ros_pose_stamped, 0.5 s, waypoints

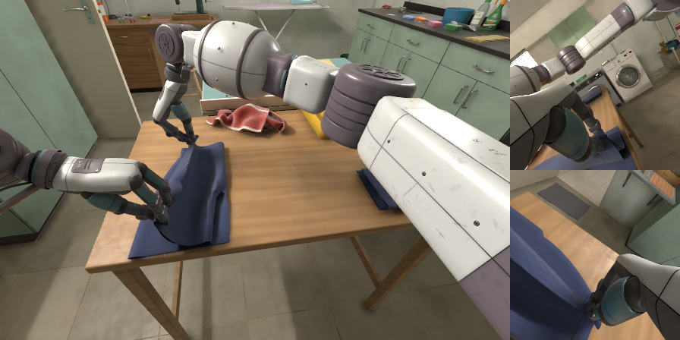R 870 84 71, 0 -37 -93, 1 93 -37, 0, tips 20 52 154, 30 61 155, 7 65 155. L 569 125 99, 1 -43 -90, -1 90 -43, 0, tips 21 -48 153, 31 -65 155, 3 -61 154. Base. Head -10 42. Camera 258 -14 464, 73 -13 -67, -17 -99 0
right_pose: {position: {x: 0.8700, y: 0.0838, z: 0.0714}, orientation: {x: -0.004, y: -0.982, z: 0.188, w: 0.001}}
right_gripper: {position: 0.0000}
right_thumb: {thumb_x: 0.0204, thumb_y: 0.0516, thumb_z: 0.1539}
right_index: {index_x: 0.0302, index_y: 0.0613, index_z: 0.1545}
right_middle: {middle_x: 0.0073, middle_y: 0.0650, middle_z: 0.1547}
left_pose: {position: {x: 0.5687, y: 0.1253, z: 0.0990}, orientation: {x: -0.005, y: 0.976, z: -0.218, w: 0.004}}
left_gripper: {position: 0.0000}
left_thumb: {thumb_x: 0.0206, thumb_y: -0.0476, thumb_z: 0.1532}
left_index: {index_x: 0.0314, index_y: -0.0650, index_z: 0.1548}
left_middle: {middle_x: 0.0032, middle_y: -0.0606, middle_z: 0.1544}
base: {forward: 0.0000, left: 0.0000, turn_left: 0.000}
head: {pan: -0.173, tilt: 0.731}

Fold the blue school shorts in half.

right_pose: {position: {x: 0.8704, y: 0.0608, z: 0.0939}, orientation: {x: -0.004, y: -0.984, z: 0.179, w: 0.004}}
right_thumb: {thumb_x: 0.0262, thumb_y: 0.0896, thumb_z: 0.1354}
right_index: {index_x: 0.0282, index_y: 0.0368, index_z: 0.1420}
right_middle: {middle_x: 0.0072, middle_y: 0.0516, middle_z: 0.1476}
left_pose: {position: {x: 0.5688, y: 0.0905, z: 0.1431}, orientation: {x: 0.000, y: 0.981, z: -0.193, w: 0.004}}
left_thumb: {thumb_x: 0.0261, thumb_y: -0.0844, thumb_z: 0.1360}
left_index: {index_x: 0.0289, index_y: -0.0411, index_z: 0.1433}
left_middle: {middle_x: 0.0066, middle_y: -0.0494, middle_z: 0.1479}
base: {forward: 0.0001, left: 0.0000, turn_left: 0.000}
head: {pan: -0.174, tilt: 0.731}
